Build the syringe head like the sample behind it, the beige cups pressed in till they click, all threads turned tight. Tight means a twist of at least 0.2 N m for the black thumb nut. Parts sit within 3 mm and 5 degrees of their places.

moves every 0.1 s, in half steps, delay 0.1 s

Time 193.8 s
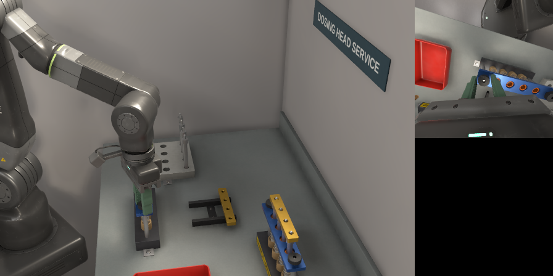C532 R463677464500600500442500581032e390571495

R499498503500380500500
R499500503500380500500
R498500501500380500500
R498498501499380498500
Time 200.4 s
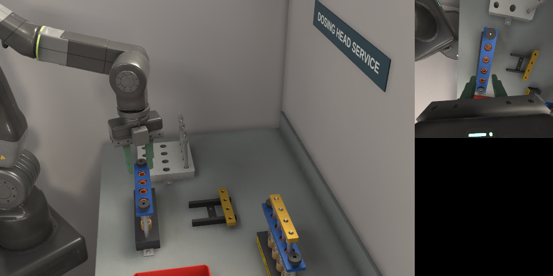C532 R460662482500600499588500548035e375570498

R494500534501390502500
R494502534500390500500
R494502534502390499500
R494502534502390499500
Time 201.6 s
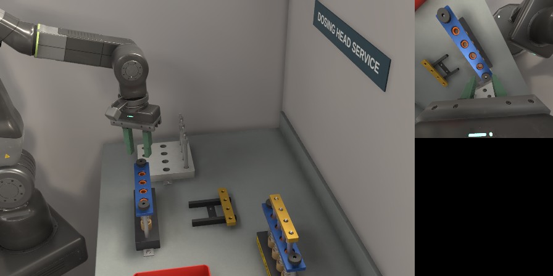C532 R456667504500600500403500523035e372570497

R499528513502474499500
R499518503
R498506501500500500500
R498500501
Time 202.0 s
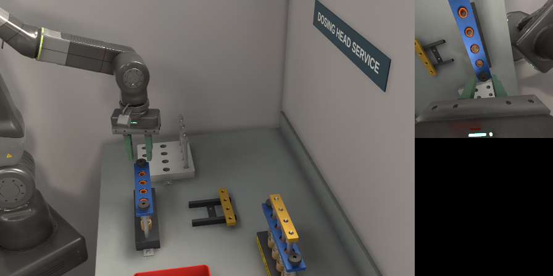C532 R456672507500600500400500505035e375570498

hold
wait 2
R500510500
R500520500
R500522500
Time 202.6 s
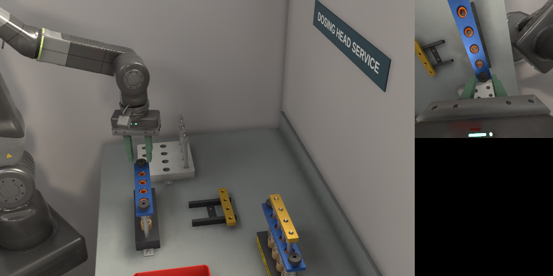C532 R456673507500600500400500505035e375570498

R500516500500500500465
R500508500
hold
R498500501
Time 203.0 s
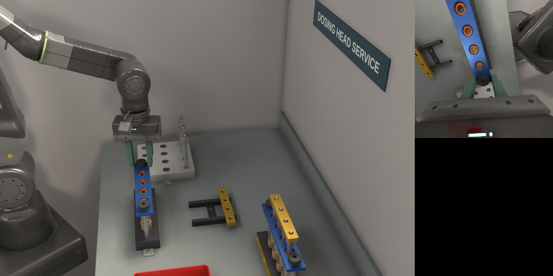C532 R456676507500600500400500505026e377570499

hold
hold
R496500501500504500500
R496500501500526500500
R496500501500552500500
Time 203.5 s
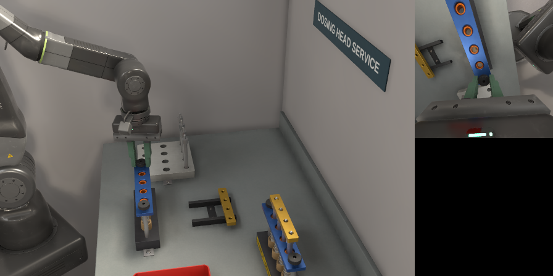C532 R457676507500600500400500507025e377570499

R498500501500580500500
R497500499501602502500
R496500500501612502500
R496500500500612500500
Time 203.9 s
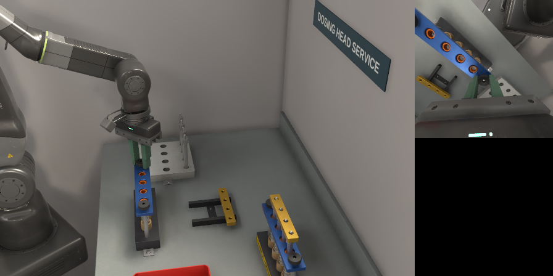C532 R457676507500600500423500564024e377570499

R496500501500612500500
R496500501500614500500
R496500501501614502500
R498500501501612502500
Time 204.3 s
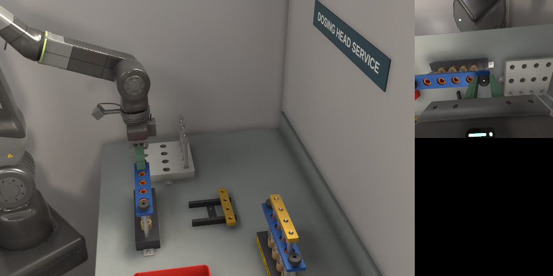C532 R456676506500600500494500600025e377570499

R500500500500614500500
R500500500500614500500
R500500500500614500500
R500498500500612500500
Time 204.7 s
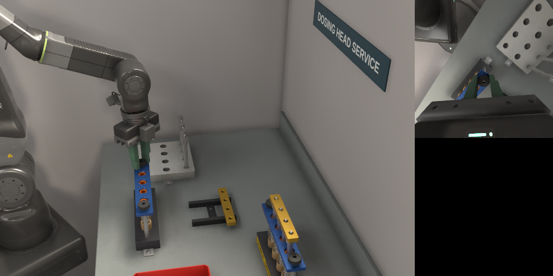C532 R456676507500600500569500573025e377570499

R497498499500612500500
R497500499500612500500
R497500499498614501500
R497500499498614501500
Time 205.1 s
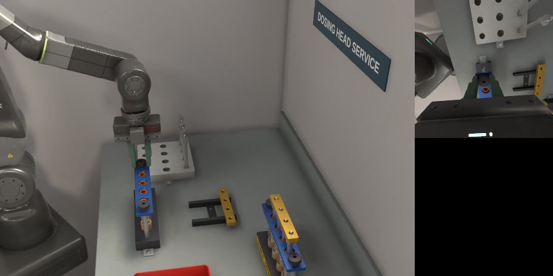C532 R457676507500600500600500500025e377570499

R496500500500612500500
R496500500500610500500
R496500501500594500500
R496500501500570500500
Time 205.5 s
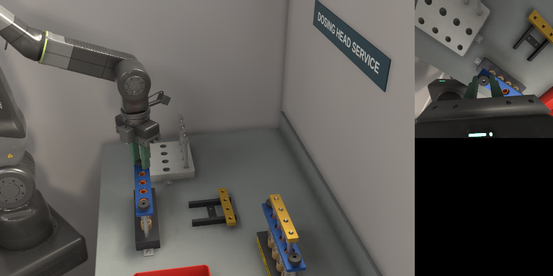C532 R456676506500600500570500429025e377570499

R498498501500540500500
hold
hold
hold
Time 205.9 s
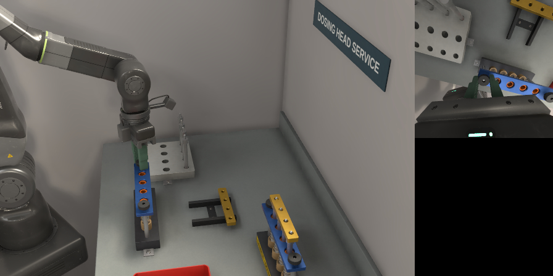C532 R456676506500600500551500414024e377570499

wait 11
R498500501500500500514
hold
hold
hold
hold
hold
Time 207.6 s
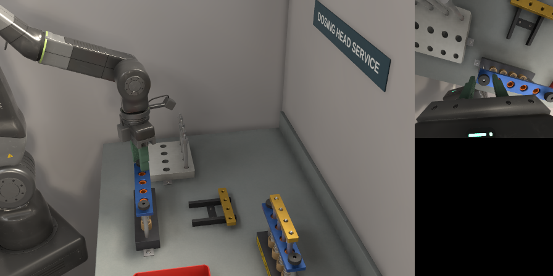C532 R456676506500600500550500414038e377570499

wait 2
R500498500500478500500
R500498500500434500500
R500500500500400500500
R500500500500388500500
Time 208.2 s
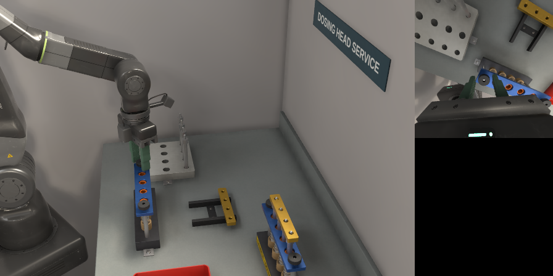C532 R456676506500600500568500427038e377570499

R501500502500386500500
R501500502500406500500
R498500501500450500500
hold
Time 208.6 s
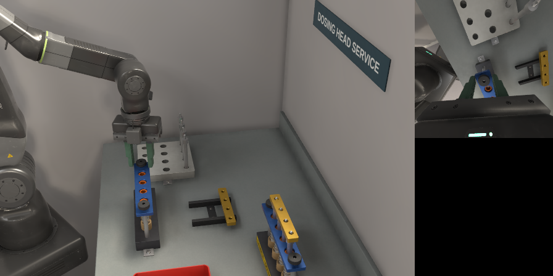C532 R456676507500600500600500496038e378570499

hold
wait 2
R500500500500500500462
hold
hold
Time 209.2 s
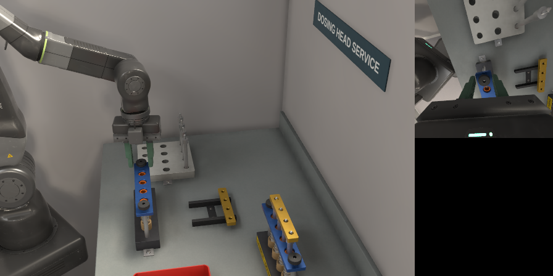C532 R456677506500600500600500502038e377570499

hold
hold
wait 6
R498498501500506500500
R498498501500516500500
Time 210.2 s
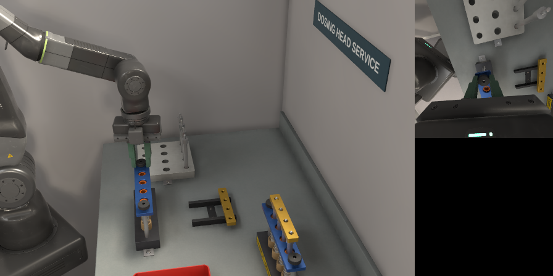C532 R457677506500600500600500502025e377570499

R500498500500526500500
R499498498500528500500
R499498498500520500500
R498498501500514500500
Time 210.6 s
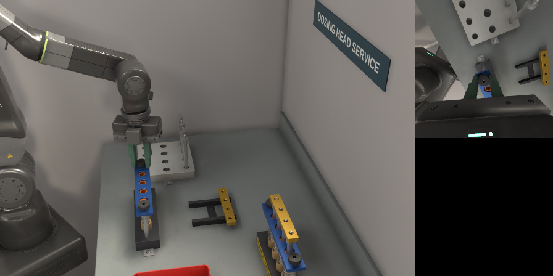C532 R456676506500600500599500486025e378570499

R498498501500512500500
R498498501500512500500
R500498500500516500500
R500498500500524500500
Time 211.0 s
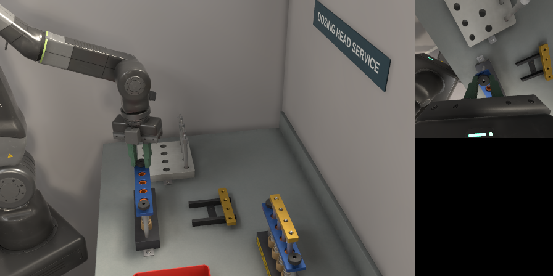C532 R456676506500600500598500478025e377570499

R500500500500528500500
R500500500500530500500
R500500500500528500500
R500500500500498500500
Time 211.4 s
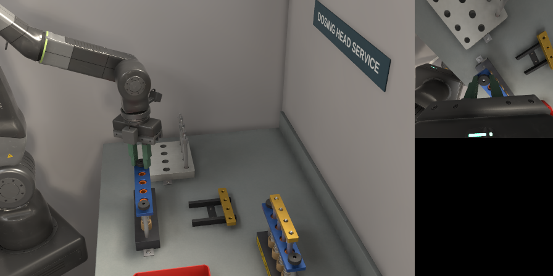C532 R456676506500600500592500460025e378570499

hold
hold
hold
hold
R500500500500500500514
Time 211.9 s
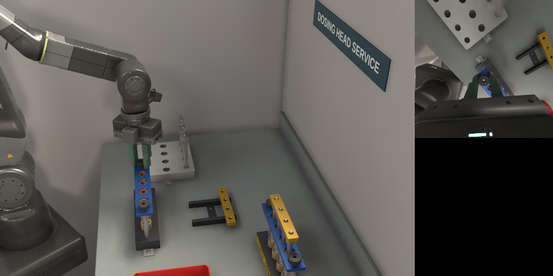C532 R456676506500600500593500462024e378570499

hold
hold
hold
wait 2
R498500501500498500500
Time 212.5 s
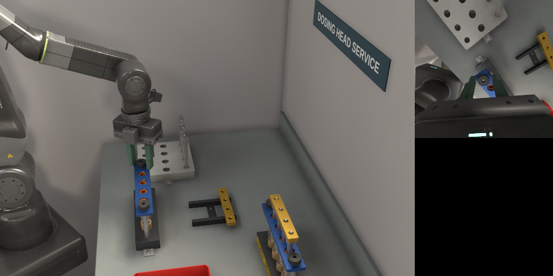C532 R457677506500600500593500462038e378570499

R498500501500496500500
hold
hold
R499498503
hold
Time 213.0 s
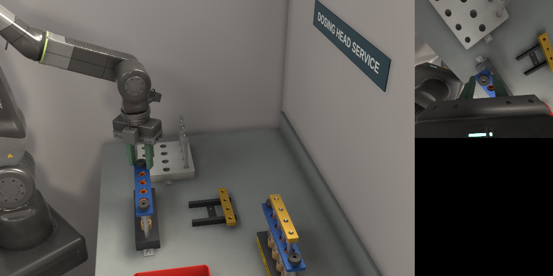C532 R456677506500600500593500464038e378570499

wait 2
R498500501500500500462
hold
R500500500
hold
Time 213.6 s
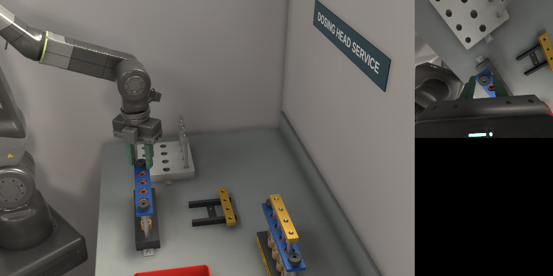C532 R456676507500600500593500464035e378570499

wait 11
R498500501500500500514
hold
hold
hold
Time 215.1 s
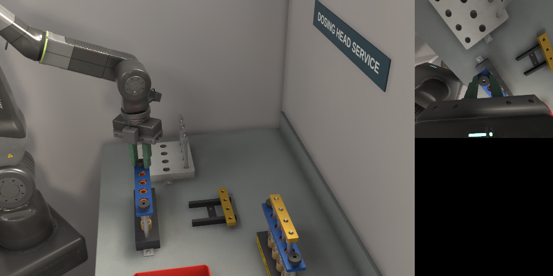C532 R456676506500600500593500464024e378570499

hold
hold
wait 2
R500498500500498500500
R500498500500496500500
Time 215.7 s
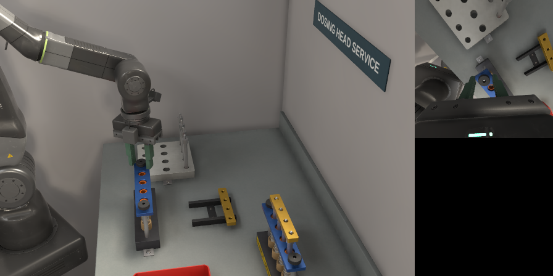C532 R456676507500600500593500464038e378570499

R500500500
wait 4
R498500501500500500462
hold
hold
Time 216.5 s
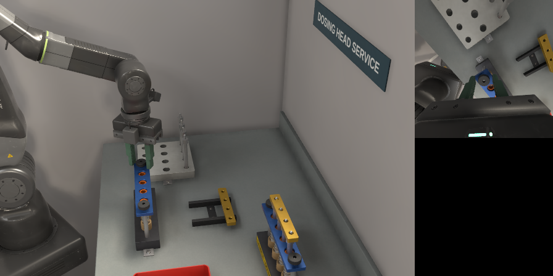C532 R456677506500600500594500466038e378570499

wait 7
R500498500
hold
hold
hold
R500498500500504500500
R500498500500510500500
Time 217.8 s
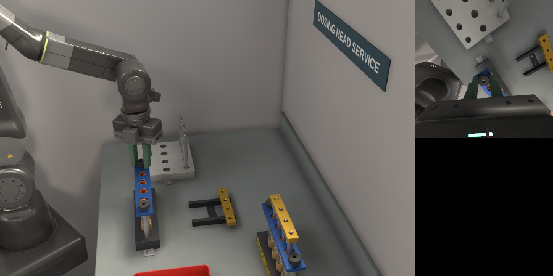C532 R456677506500600500594500466024e378570499

R500498500500518500500
R500498500500520500500
R500498500500514500500
R500498500500510500500
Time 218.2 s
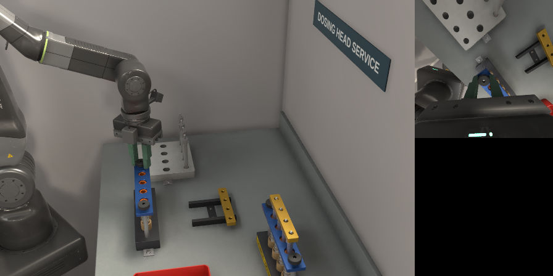C532 R456677506500600500590500457024e378570499

R500498500500508500500
R500498500500510500500
R500500500500514500500
R500500500500518500500
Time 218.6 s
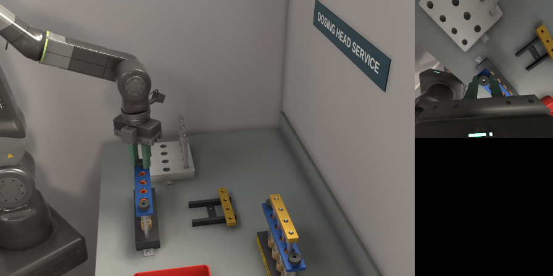C532 R456676506500600500588500452024e378570499

R500500500500520500500
R500500500500520500500
R500500500499520498500
R500500500499520498500
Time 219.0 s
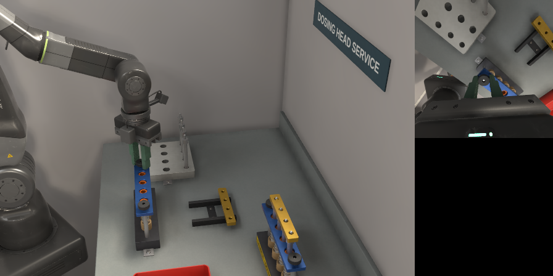C532 R456676506499600500581500441025e378570499

R500500500500520500500
R500500500500518500500
R500500500500498500500
hold
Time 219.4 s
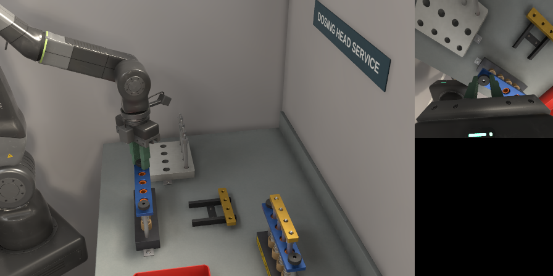C532 R456677506500600500573500432025e378570499

hold
hold
hold
R500500500500500500514
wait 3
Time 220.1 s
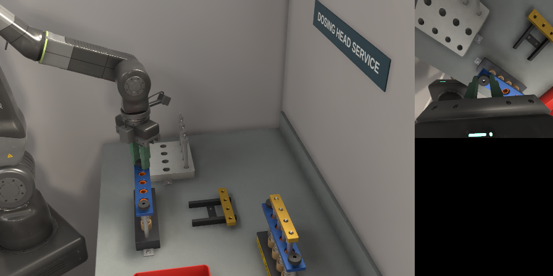C532 R456677506500600500575500434025e378570499

hold
hold
hold
R498484501
R501470502500496500491
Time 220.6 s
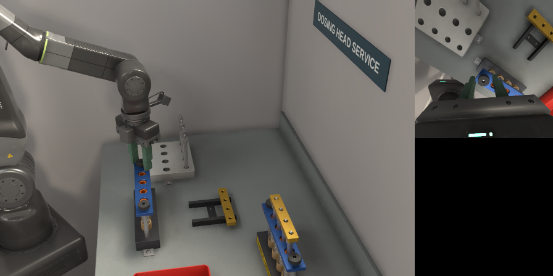C532 R456676506500600500575500434039e378570499

R507458508499472498500
R513454517500444500500
R517460523500420500500
R520472524500404500500
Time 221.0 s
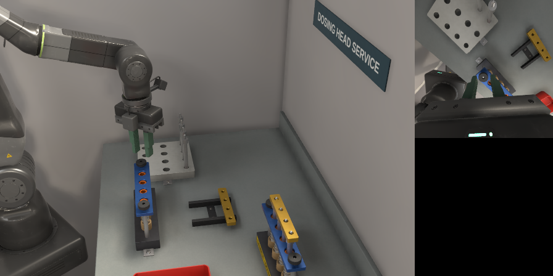C532 R458667509500600500591500457030e375570498

R520482524500396500500
R520486524500394500500
R520486524500394500500
R520488524500396500500
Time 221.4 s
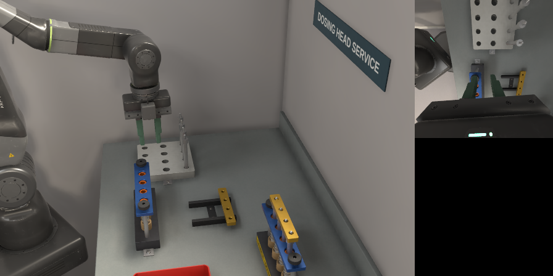C532 R463663514500600500595500532030e378570499

R521492526500396500500
R521492526500394500500
R521494526500394500500
R521494526500396500500
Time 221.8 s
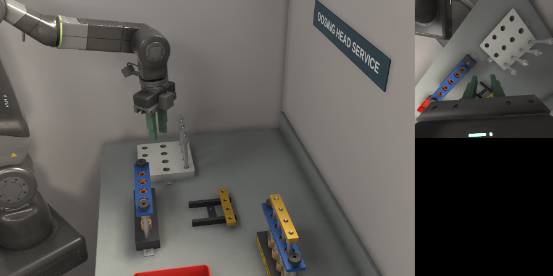C532 R468661519500600500545500589030e382570501

R521496526500396500500
R523498527500394500500
R523498527500394500500
R521500526500396500500
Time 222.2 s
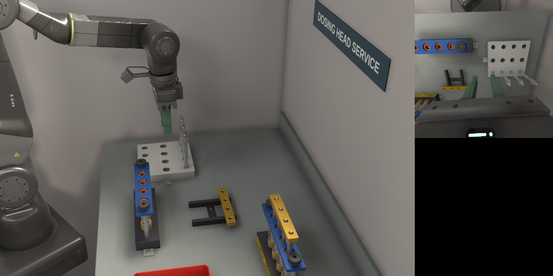C532 R473661525500600500469500595030e388571504

R521502526502396499500
R521504526502394499500
R521506526500394500500
R521510526500398500500
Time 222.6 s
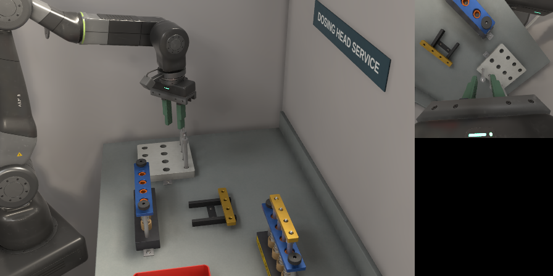C532 R478661531500600500411500546030e393572507

R521520526500410500500
R520528524500426500500
R512528515500456500500
R504522505
